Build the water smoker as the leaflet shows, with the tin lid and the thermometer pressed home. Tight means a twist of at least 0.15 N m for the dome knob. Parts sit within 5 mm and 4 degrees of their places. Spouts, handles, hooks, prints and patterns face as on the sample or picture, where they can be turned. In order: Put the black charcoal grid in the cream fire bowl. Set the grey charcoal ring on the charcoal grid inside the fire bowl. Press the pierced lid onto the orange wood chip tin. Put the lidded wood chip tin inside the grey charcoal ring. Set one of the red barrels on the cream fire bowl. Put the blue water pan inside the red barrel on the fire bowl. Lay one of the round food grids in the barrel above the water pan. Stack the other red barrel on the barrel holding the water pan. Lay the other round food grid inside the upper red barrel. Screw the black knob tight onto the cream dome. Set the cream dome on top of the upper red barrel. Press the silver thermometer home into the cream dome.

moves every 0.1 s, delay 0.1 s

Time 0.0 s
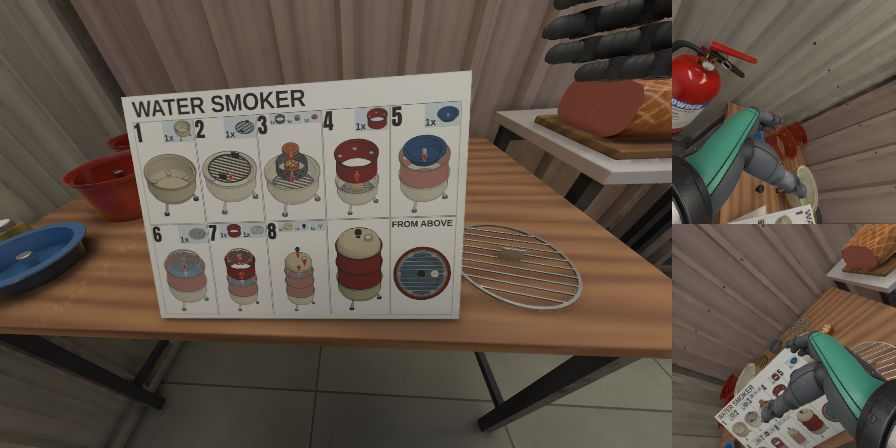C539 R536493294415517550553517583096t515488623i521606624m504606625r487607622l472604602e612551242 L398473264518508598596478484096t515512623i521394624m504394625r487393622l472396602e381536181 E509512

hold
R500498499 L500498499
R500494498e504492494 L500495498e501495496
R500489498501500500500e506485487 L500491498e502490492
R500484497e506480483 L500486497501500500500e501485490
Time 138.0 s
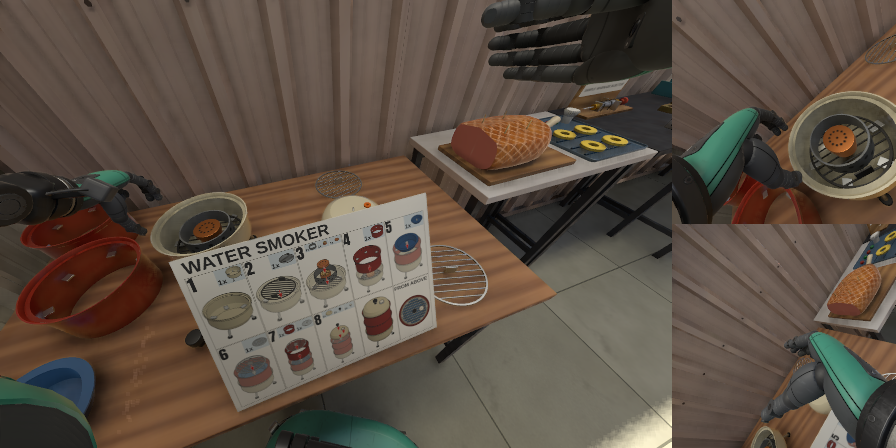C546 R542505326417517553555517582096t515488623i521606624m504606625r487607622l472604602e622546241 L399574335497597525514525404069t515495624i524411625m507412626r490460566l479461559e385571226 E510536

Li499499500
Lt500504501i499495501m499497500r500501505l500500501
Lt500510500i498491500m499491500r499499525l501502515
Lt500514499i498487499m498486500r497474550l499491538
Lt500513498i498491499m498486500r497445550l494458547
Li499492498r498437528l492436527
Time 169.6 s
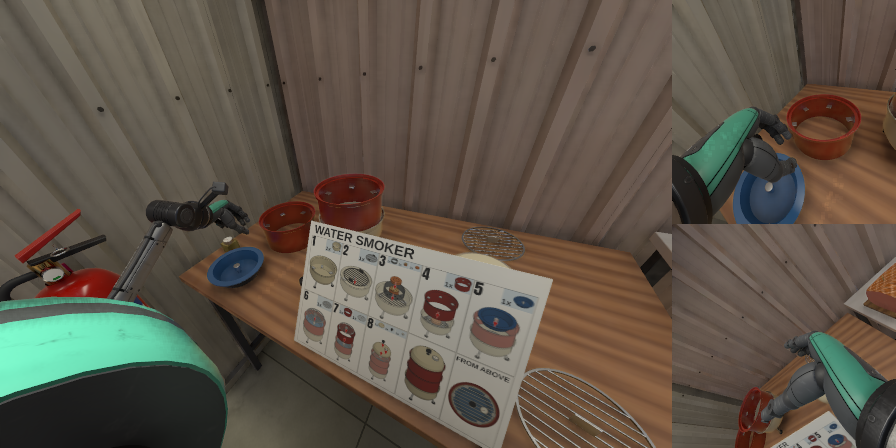C534 R580510297447517583585517550096t515488623i521606624m504606625r487607622l472604602e616551186 L422587384534589531539517410030t515475624i524430625m506431625r490460566l478461560e399581271 E535526

L476526495495483498500
L476527494495483498500
L477527494495482497500
L478528495495482497500
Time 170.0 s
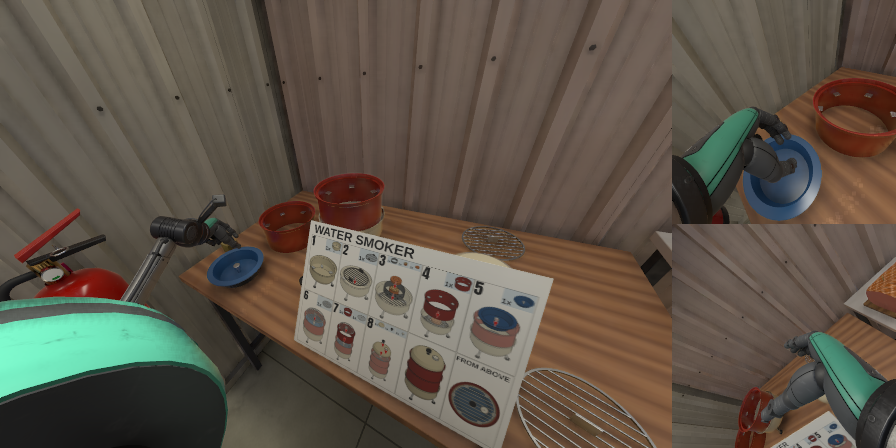C534 R580509297447517583585517550096t515488623i521606624m504606625r487607622l472604602e616551186 L411599382529590533562509422030t515475624i524430625m506431626r490460566l478461560e401585267 E535526

L481527496495483497500
L484525497496484498500
L491522498497488499500
L497515499498492499500
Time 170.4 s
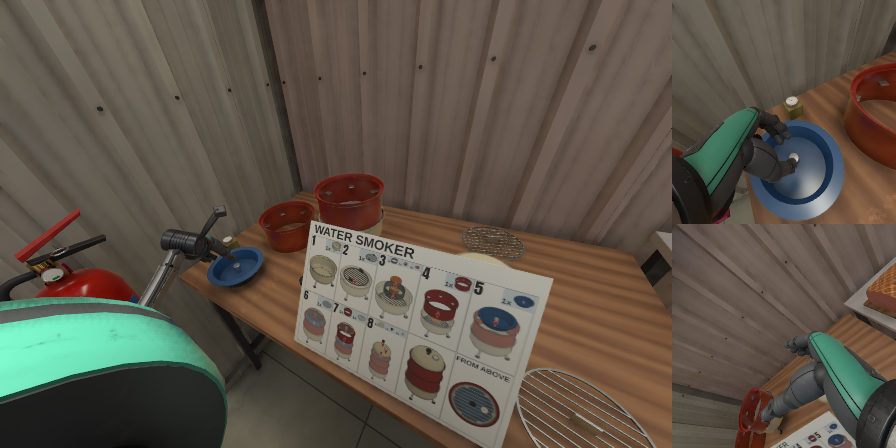C534 R580509297447517583585517550096t515488623i521606624m504606625r487607622l472604602e616551186 L403611380524591534579502439030t515475624i524430625m506431626r490460566l478461560e405589266 E535526

L500509500498495499500
L500504500
L500501500
L500500500500500500500
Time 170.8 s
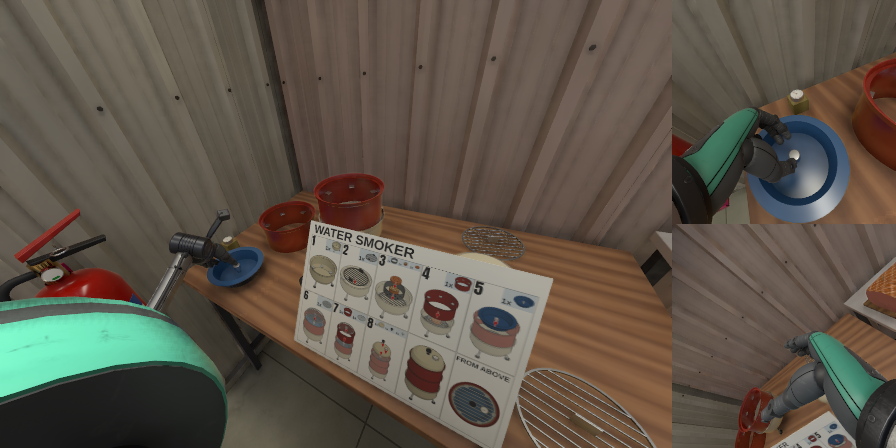C534 R580509297447517583585517550096t515488623i521606624m504606625r487607622l472604602e616551186 L403614380523591534583500444030t515475624i524430625m506431626r490460566l478461560e406590267 E535526

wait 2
L503507502
L505514503
L504517502
L502515501t500497500i500503500m500503500
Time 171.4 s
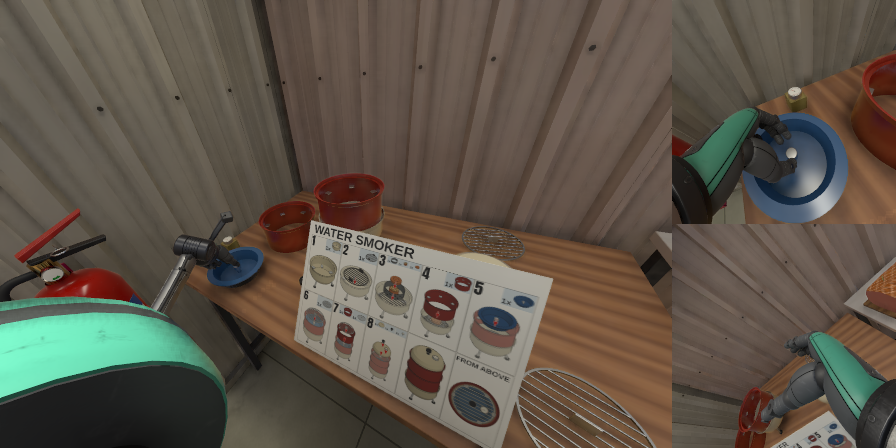C534 R580509297447517583585517550096t515488623i521606624m504606625r487607622l472604602e616551186 L404617380523591534583500444030t515475624i524430625m506431626r490460566l478461560e407591267 E535526

L501512501t500495500i500505500m500505500e500499498
L500508500i500506500m500506500e499499498
L500504500t500496500i500506500m500506500
Lt500496500i500506500m500506500
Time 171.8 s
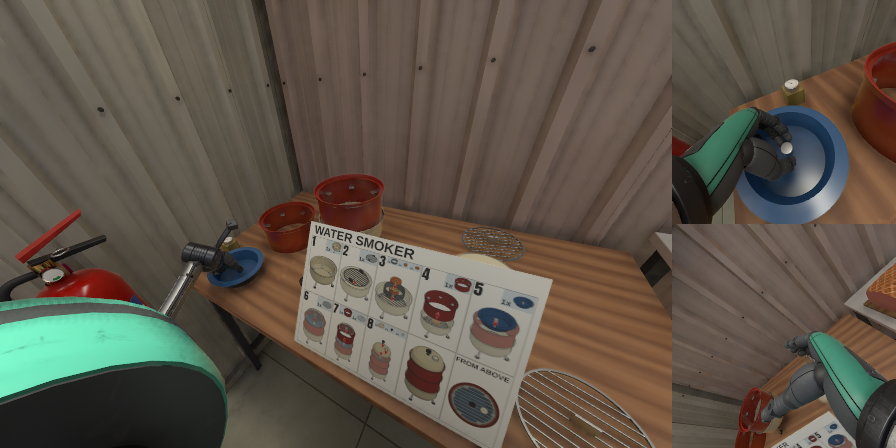C534 R580510297447517583585517550096t515488623i521606624m504606625r487607622l472604602e616551186 L405623381523591534583500444022t515471624i524435626m506435626r490460566l478461560e408592267 E535526

L500499500t500496500i500506500m500506500
Lt500500499i499502500m500501500
Lt501491497i499504498m500504497r500500499l501500499
Lt502483495i498507497m500507496r500500497l501500497
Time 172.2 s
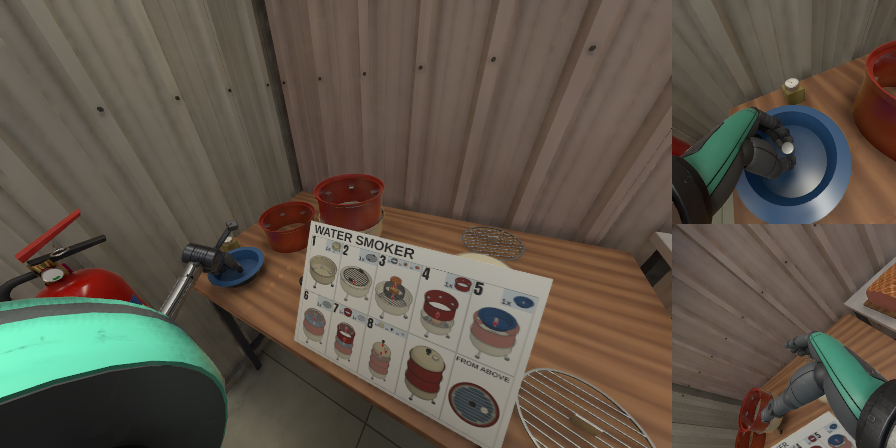C534 R580510297447517583585517550096t515488623i521606624m504606625r487607622l472604602e616551186 L405623381523591534583500444017t515471624i524439626m506439626r490460566l478461560e408592266 E535526

Lt502477492i498510496m500510495
L500496500t502479493r500500497l501500497
L500493500t502479493m499510496r500500497l501500498
L500488500l500500498
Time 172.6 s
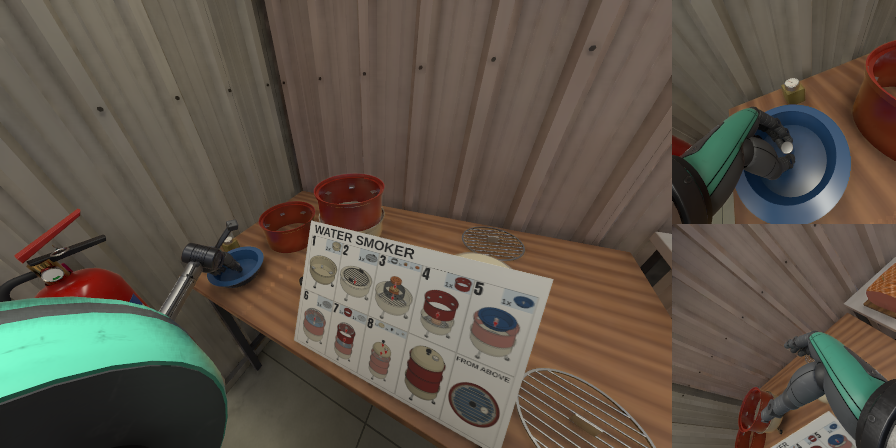C534 R580510297447517583585517550096t515488623i521606624m504606625r487607622l472604602e616551185 L405623381523591534583500444014t515469624i524440625m507440625r490460562l479461556e408592266 E535526

L500484500r500500497l500500498
L500481499500501500500
L500481499r500499497l500499498
L500488499
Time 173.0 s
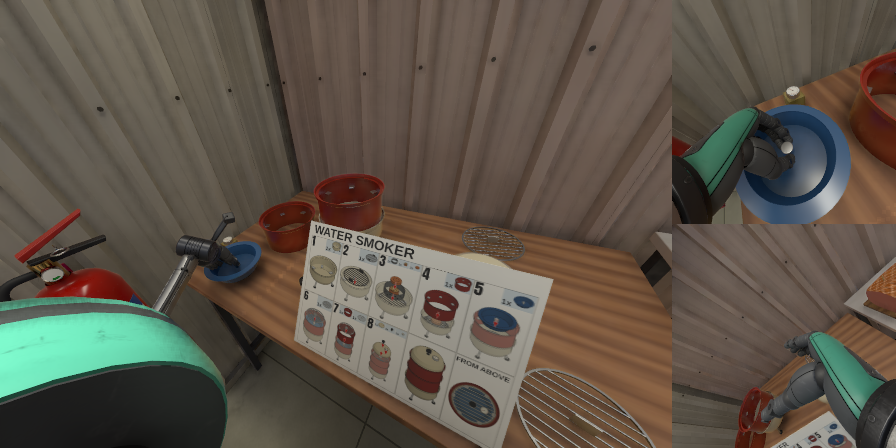C534 R580510297447517583585517550096t515488623i521606624m504606625r487607622l472604602e616551185 L405616381523591533582500443014t515469624i523440625m506440625r490460559l479460554e407591267 E535526

L500495500r500499498l500499498
hold
hold
L500489499500502500500r500499499l500499499
